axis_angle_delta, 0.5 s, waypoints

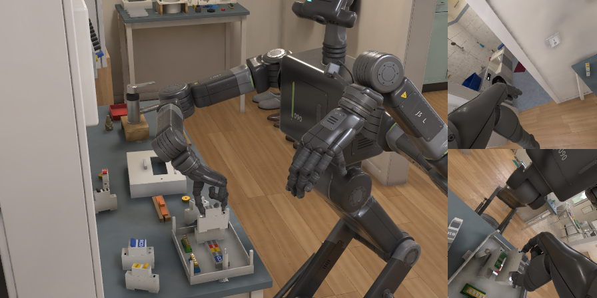R 379 0 129, 4 20 -98, -97 25 1, 26, tips 15 19 124, 16 73 126, 6 45 63, -10 43 56, -22 42 51. L 409 444 447, 0 0 -100, -100 0 0, 96, tips 15 12 123, 21 -106 124, 4 -106 125, -13 -107 122, -28 -104 102. Base. Camera 1054 1177 991, -46 -77 -45, -86 51 1

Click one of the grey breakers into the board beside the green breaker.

right position: -0.1 -0.2 -3.2; rotation: 0.21 -0.91 -0.37 0.2; gripper: 1.1; thumb: 0.1 1.7 -0.3; index: 0.2 -1.7 -0.4; middle: 0.0 0.0 0.0; ring: -0.1 0.0 0.1; little: 0.1 0.0 0.0
left position: 0.0 0.2 -0.1; rotation: -0.95 -0.10 0.28 0.1
base: 0.0 0.0 0.0
